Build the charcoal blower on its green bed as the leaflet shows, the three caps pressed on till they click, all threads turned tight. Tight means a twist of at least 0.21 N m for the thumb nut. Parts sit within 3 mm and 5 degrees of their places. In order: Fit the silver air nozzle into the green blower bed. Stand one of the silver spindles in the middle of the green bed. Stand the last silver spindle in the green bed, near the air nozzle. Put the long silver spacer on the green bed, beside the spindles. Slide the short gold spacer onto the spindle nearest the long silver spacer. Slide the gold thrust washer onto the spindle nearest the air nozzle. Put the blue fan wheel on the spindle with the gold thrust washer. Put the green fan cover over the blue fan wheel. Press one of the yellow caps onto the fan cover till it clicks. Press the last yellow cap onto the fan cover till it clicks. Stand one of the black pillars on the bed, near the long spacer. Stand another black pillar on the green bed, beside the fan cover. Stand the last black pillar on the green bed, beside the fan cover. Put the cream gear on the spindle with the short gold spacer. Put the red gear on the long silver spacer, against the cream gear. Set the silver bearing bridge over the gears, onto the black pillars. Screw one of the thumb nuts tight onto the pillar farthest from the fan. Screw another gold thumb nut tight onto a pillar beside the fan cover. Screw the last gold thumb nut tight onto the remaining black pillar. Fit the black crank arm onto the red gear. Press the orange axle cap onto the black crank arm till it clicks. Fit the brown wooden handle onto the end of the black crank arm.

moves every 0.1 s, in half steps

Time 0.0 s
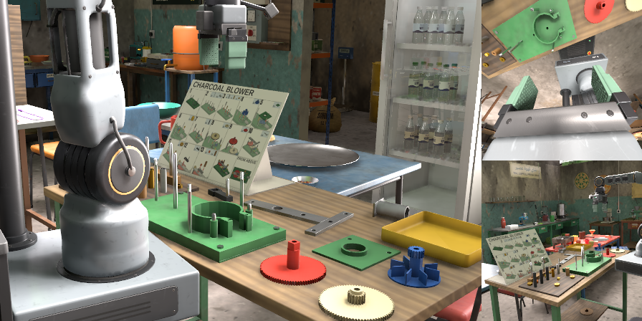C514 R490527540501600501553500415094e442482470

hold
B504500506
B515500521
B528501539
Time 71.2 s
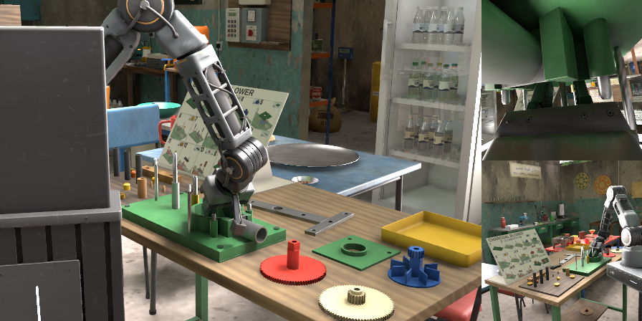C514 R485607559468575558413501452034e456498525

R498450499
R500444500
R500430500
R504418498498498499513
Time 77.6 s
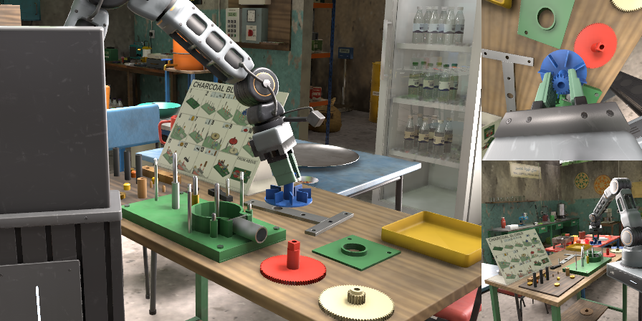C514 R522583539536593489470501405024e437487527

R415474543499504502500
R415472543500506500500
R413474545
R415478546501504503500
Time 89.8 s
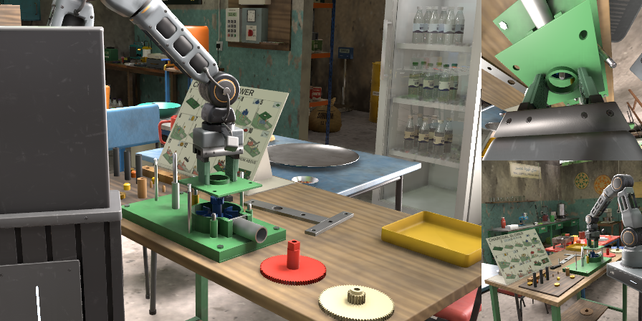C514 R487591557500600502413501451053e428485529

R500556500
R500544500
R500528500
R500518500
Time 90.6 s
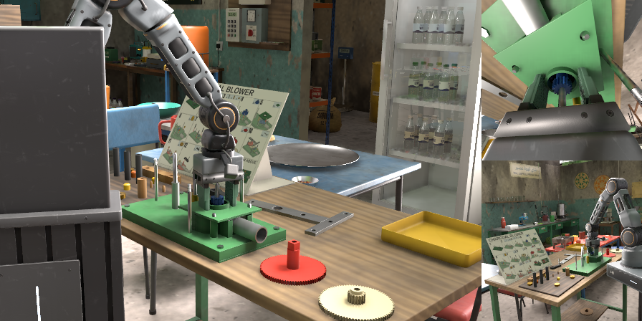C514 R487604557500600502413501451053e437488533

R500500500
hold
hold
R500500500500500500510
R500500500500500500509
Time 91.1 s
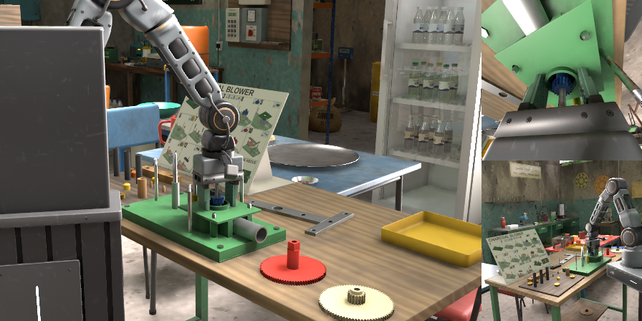C514 R487604557500600502413501451053e438489533

hold
hold
hold
hold
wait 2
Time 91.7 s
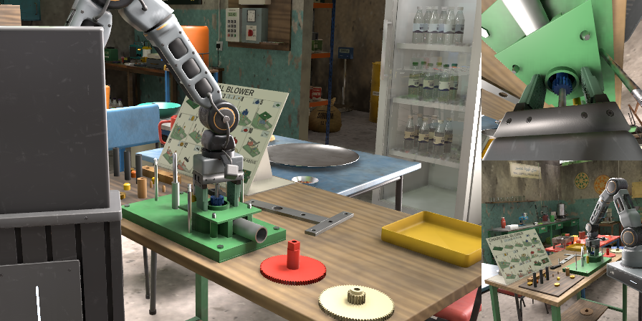C514 R487604557500600502413501451062e438489533

R500482500
R500460500
R498442499
R495434504500500500474
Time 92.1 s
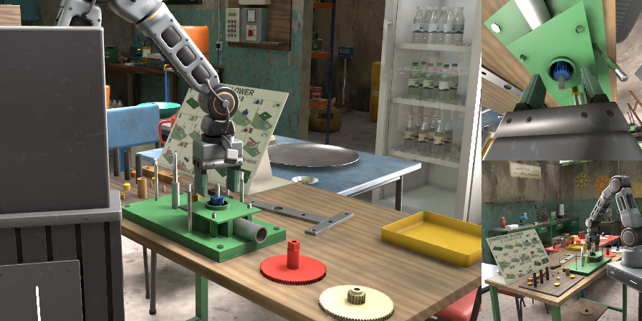C514 R487594557500600502413501451062e432486531

R477438526500494500500
R456452550500488500500
R442476567500486500500
R434496576499482502500
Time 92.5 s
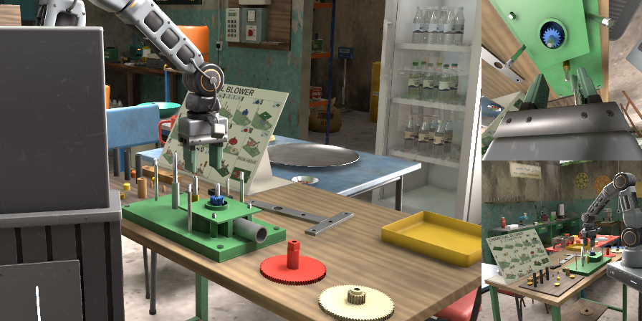C514 R477586569500600501417501444046e422483529

R431508579499480502500
R431512579500478500500
R431514579502478501500
R431516579502476501500
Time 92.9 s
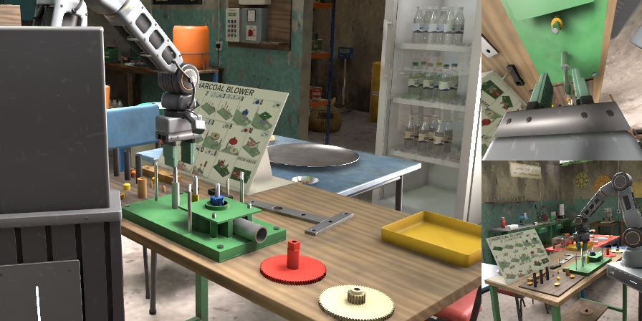C514 R461588586500600501428501431036e420484533

R431516579500476500500
R428516579500476500500
R430516581501476503500
R431516579501476503500
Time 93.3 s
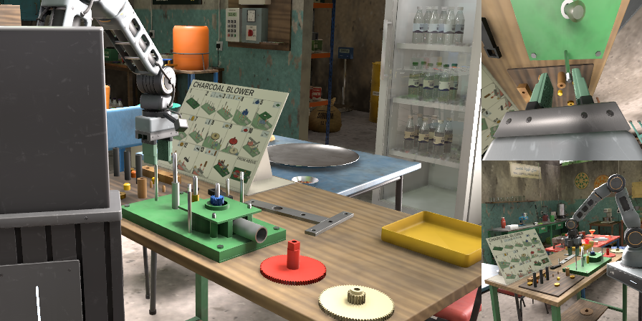C514 R446591603500600500442500419036e419486543

R431516579500476500500
R428516584503476499500
R430520581502478501500
R435526577500480500500
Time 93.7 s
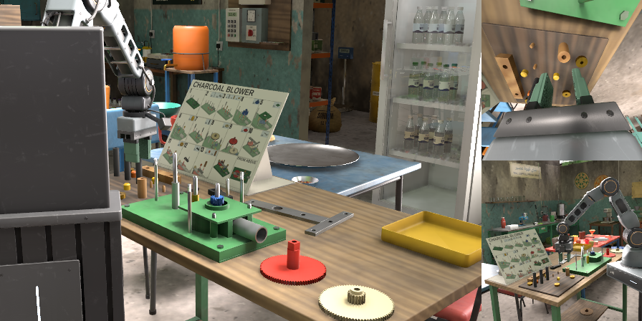C514 R430595621501600500457500410036e416490555

R441542569500484500500
R452554556502488501500
R472548534502492501500
R489538512
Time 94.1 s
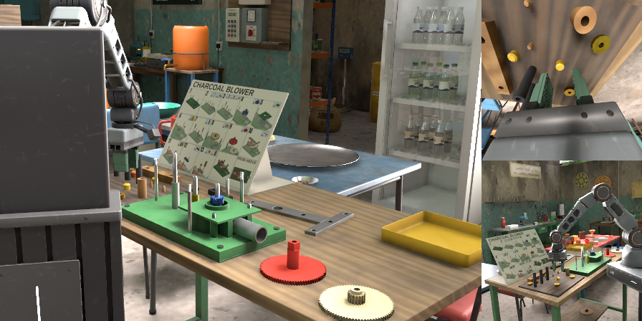C514 R421605631501600500464500407036e414498567

R499522502
hold
R502502501
hold
hold
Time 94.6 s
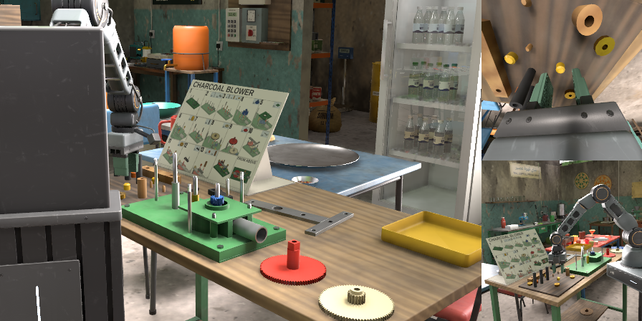C514 R421607631500600500464500407036e414499569

hold
R499516502
R499532504
R501542506
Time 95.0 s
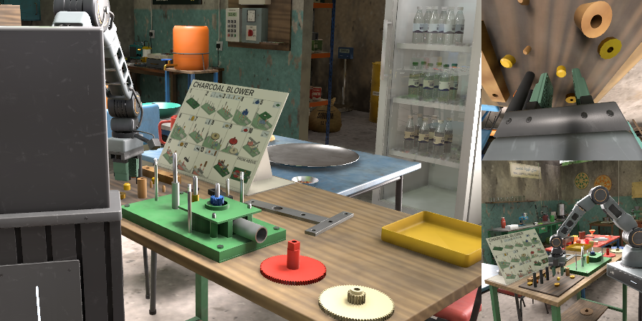C514 R421612631500600500464500407036e414501571

R501544503
R500534500
R500520500
R500508500
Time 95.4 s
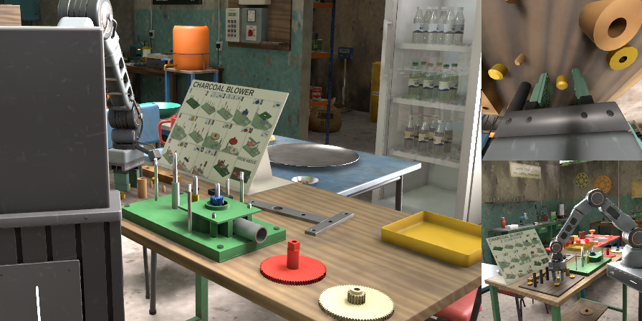C514 R421618631500600500464500407036e415504575

hold
hold
R500500500500500500464
hold
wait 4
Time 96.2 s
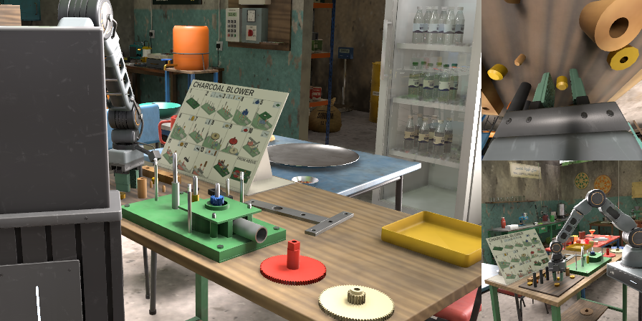C514 R421618631500600500464500407024e415505575

hold
hold
hold
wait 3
R500480500
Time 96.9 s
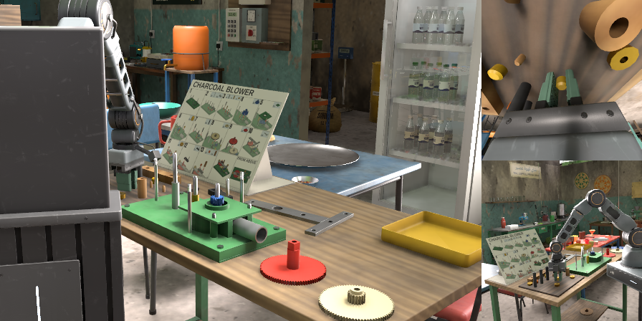C514 R421618631500600500464500407017e415505575

R500456500
R500430500
R501412498
R502400497
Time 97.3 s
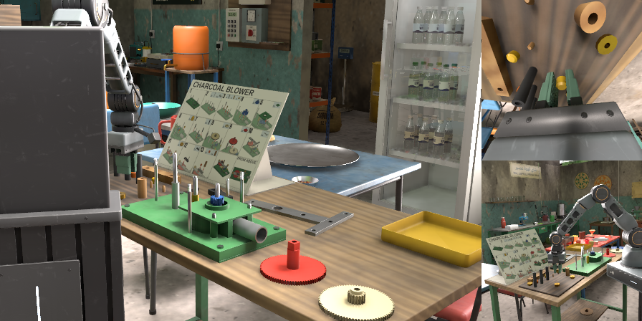C514 R421604632500600500464501407017e414498567

R507400493
R522408479499502502500
R539422464499504502500
R557442449
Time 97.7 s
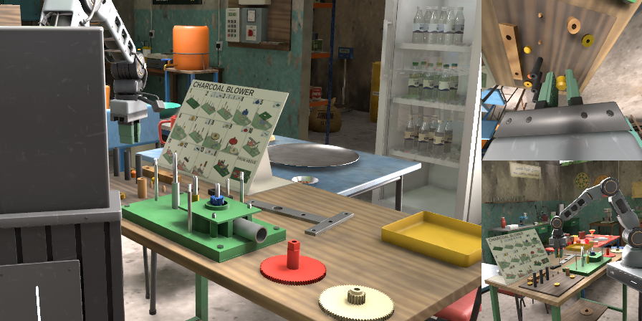C514 R426583627500600501463500407017e414490554

R566462439498504499500
R572480433
R576492431498504499500
R576500431498506499500
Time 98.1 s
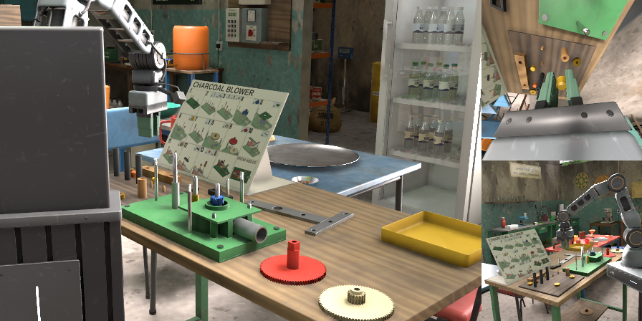C514 R442577613500600500460500408017e417486543

R576502431
R576504431498504499500
R576504431498506499500
R576502431
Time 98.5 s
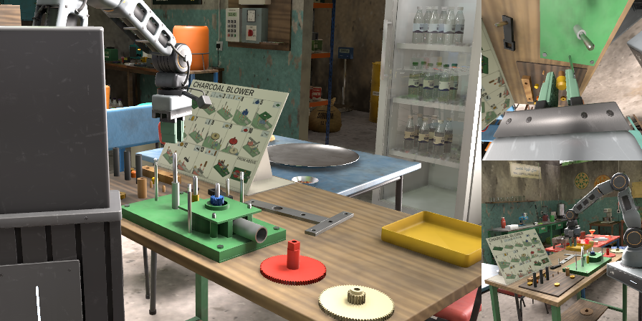C514 R459578597500600500457500410017e419484536

R576502431500504500500
R576504431500506500500
R576504431499506497500
R576502431499504497500
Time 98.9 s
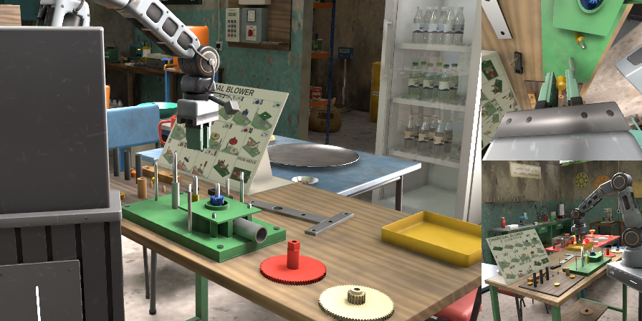C514 R476578582500600500453500412017e422484533

R576502431498504499500
R578506432498504499500
R578514432498504499500
R571530435498504499500
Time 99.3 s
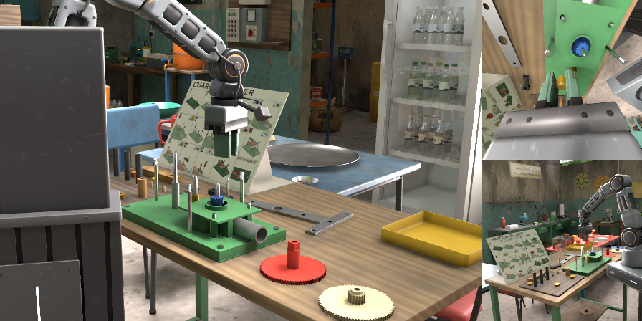C514 R493579567500600500451500413017e429485531

R566546443
R551566457499502497500
R531578473
R513564487500502500500
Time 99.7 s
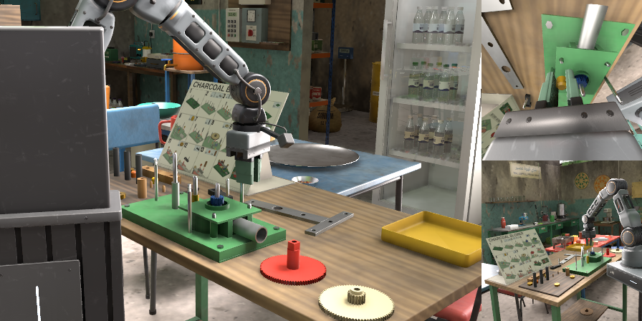C514 R504592557501600499449500414017e441490533

R505542496
R500520500
R500508500
hold
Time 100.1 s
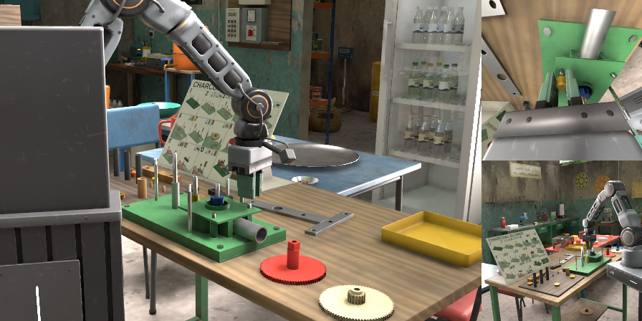C514 R505598557501600499449500414017e444492534

hold
hold
R499504502499500497500
R497510501
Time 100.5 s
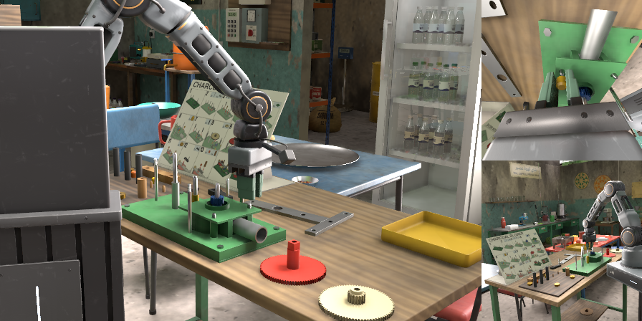C514 R505599557502600499449500414017e444492534

R498516499
R500518500
R500518500
R500516500
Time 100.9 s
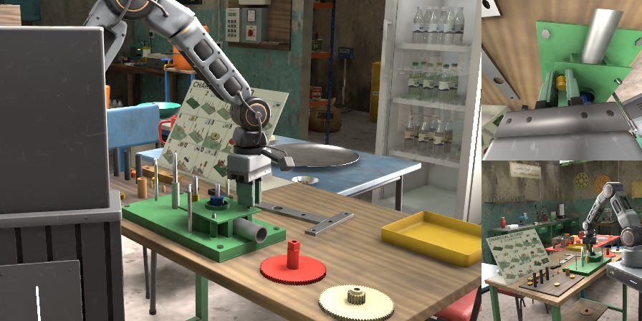C514 R504603557502600499449500414017e446493535

R500516500
R500514500
R500512500
R500512500
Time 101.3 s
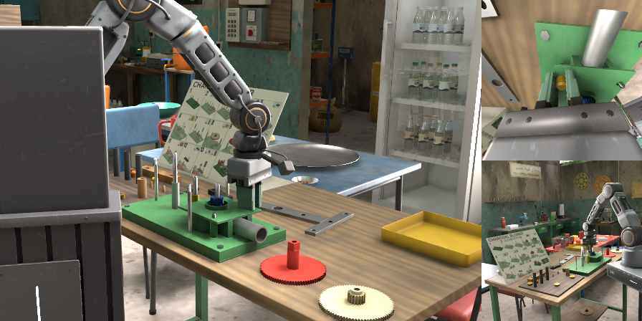C514 R504604557502600500449501414017e448494535

R500514500
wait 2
R500506500
R500500500
R500498500
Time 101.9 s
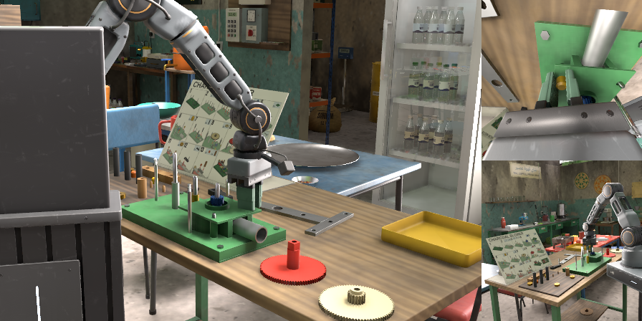C514 R504604557502600499449500414017e447494535

R500496500
hold
hold
R500496500500500500510
R500496500500500500509
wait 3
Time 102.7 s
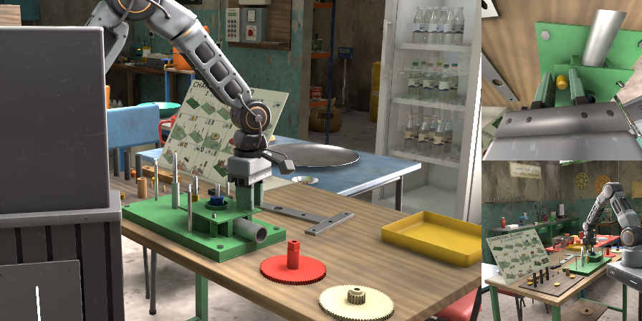C514 R505604557502600499449501414026e447494535

hold
hold
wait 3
R499480502
R499454502500500500503
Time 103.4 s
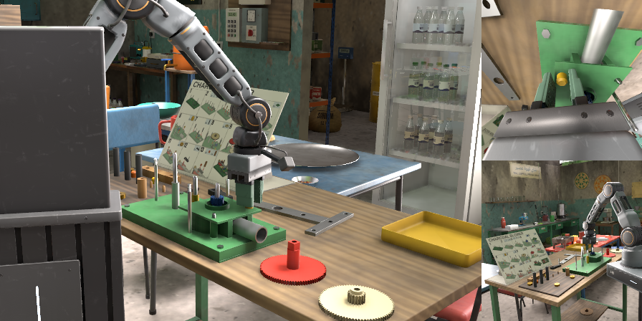C514 R504600557502600499449500414026e446493535

R497428505500496500500
R490412510501492503500
R477414530501488503500
R459428552502484504500
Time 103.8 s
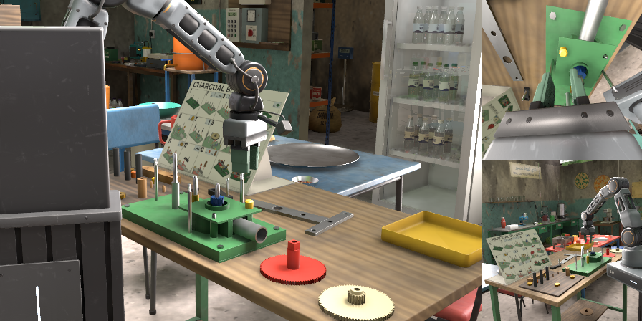C514 R501582562501600500455500411029e436488532

R447454570502482504500
R440480580503480507500
R438498583503480507500
R437508585503478507500
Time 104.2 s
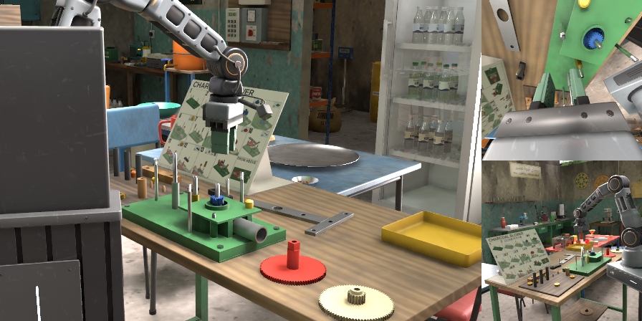C514 R487578579497600501469500405029e429486534

R435514584503476507500
R437516585502476508500
R437514585502476508500
R435516584502476508500
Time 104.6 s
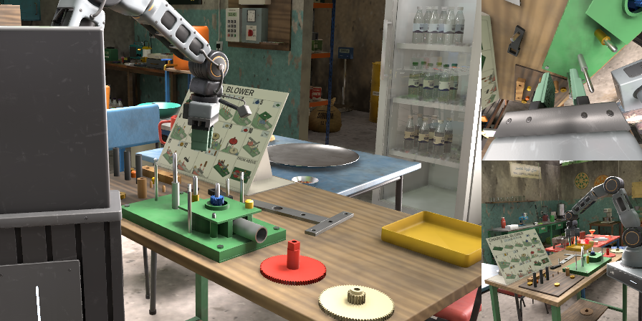C514 R473581598491600501487500401029e429487541

R436516582502476508500
R437516585502476508500
R437516585503476507500
R435516584501476506500
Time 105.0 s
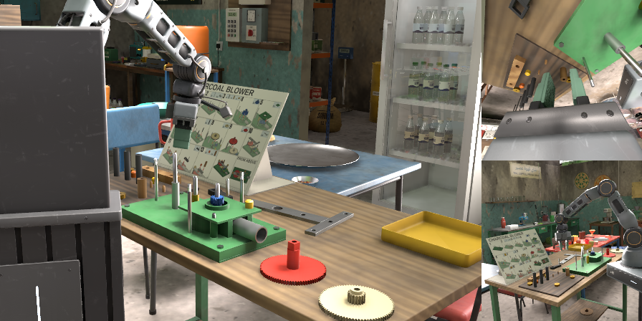C514 R459584616486599499506500400029e428491552

R436514582500476507500
R438516583500478507500
R437518585500480507500
R436520582501482506500
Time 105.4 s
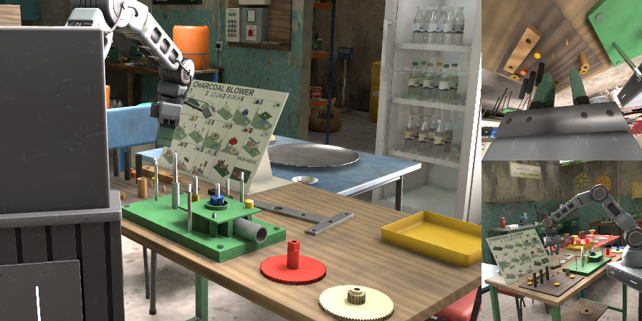C514 R444588635482598495522500403029e427498564

R441524579499484504500
R448530569499488504500
R467534545501494503500
R486530520
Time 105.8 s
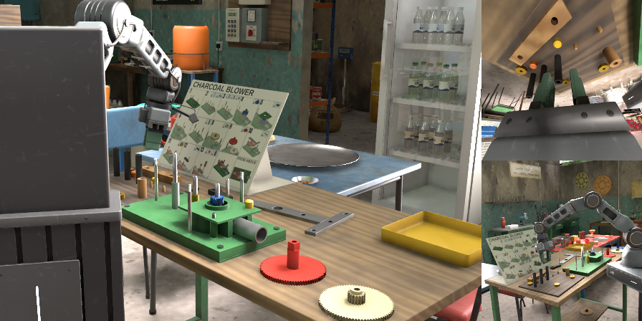C514 R435594647480598493530499405029e424507576

R497518505
R500508500
hold
R502500501
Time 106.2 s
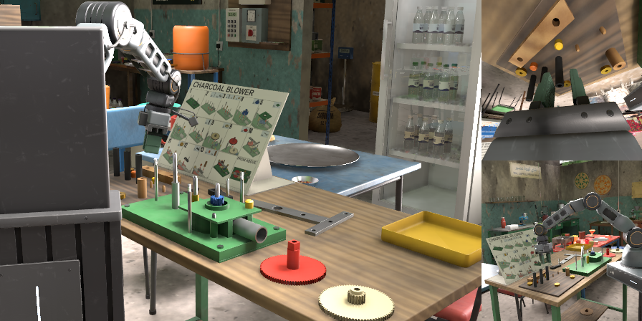C514 R435595647480598494530500404029e424508577

hold
hold
hold
R500520500
R499540502
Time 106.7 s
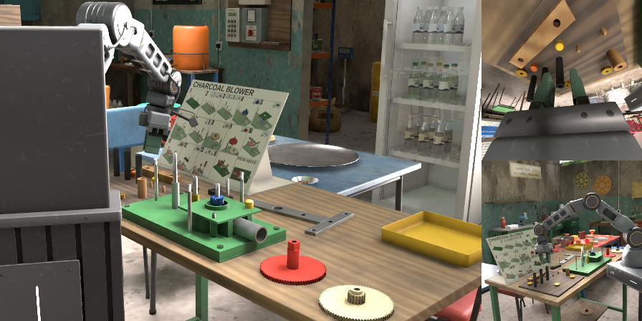C514 R435597647480598494529500404029e424509577

R499556502500498500500
R499564502
R500566500
R500560500
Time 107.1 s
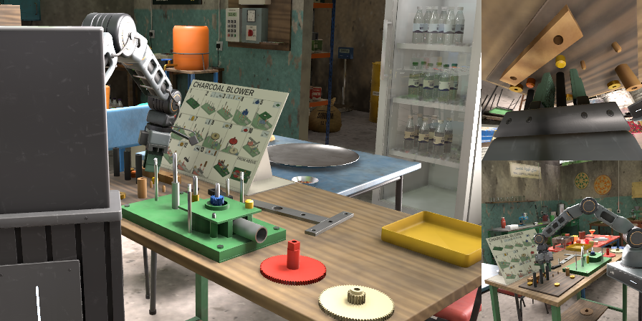C514 R435611647480598494530500405029e425515582

R500542500
R500524500
R500510500
hold
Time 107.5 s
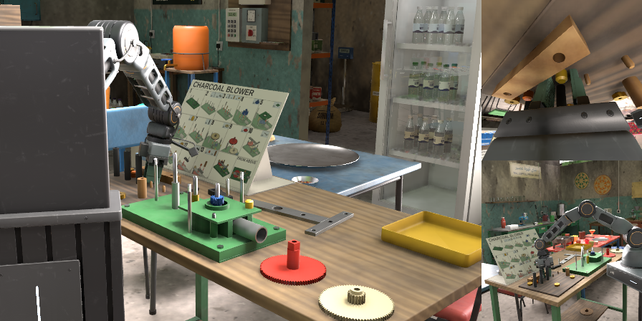C514 R434617647480598494530500405029e426518584

hold
R500500500500500500471
hold
hold
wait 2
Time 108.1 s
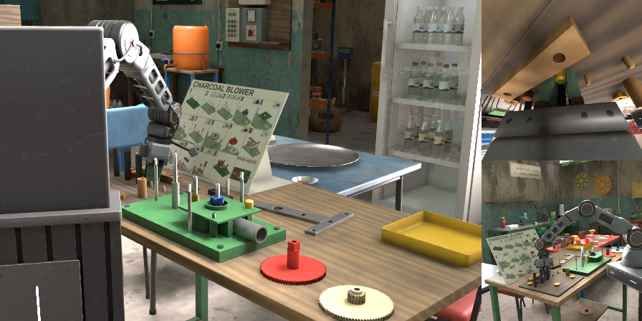C514 R434617647480598494530500405017e426518584

hold
hold
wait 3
R500480500
R500454500
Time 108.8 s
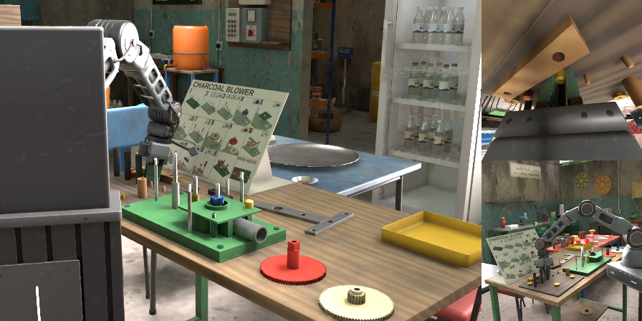C514 R434616647480598494530500405016e426517583

R501424498
R502406497
R506398487
R511402474
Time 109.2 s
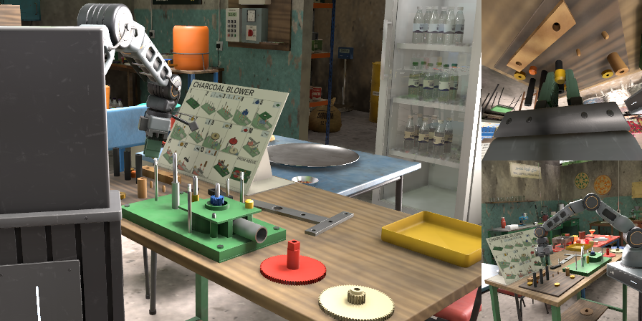C514 R435596646480598494530500405016e424508576

R521416449500502500500
R530434428
R537456414
R541472409497500501500
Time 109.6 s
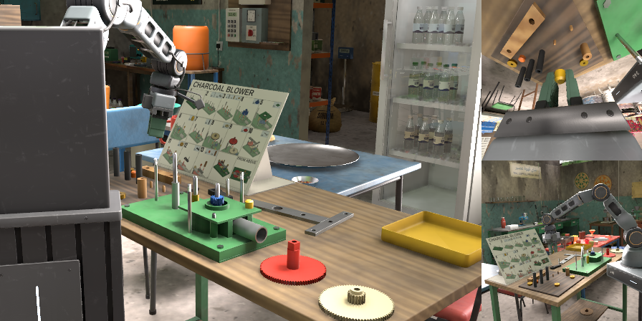C514 R442581631481598495529501404016e424496562

R541484405497502501500
R542492403
R543496401
R543496401
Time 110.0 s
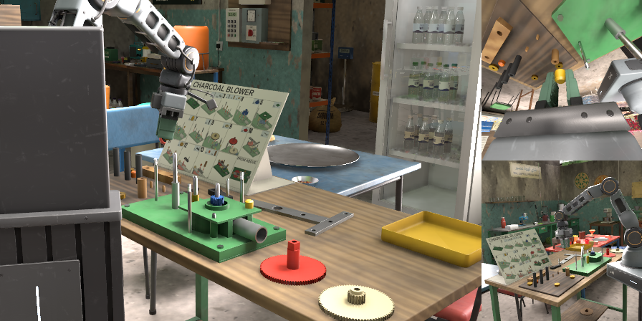C514 R451578610480598495528500404016e424488548

R543494401500502500500
R543494401
R543496401
R544496404498502499500
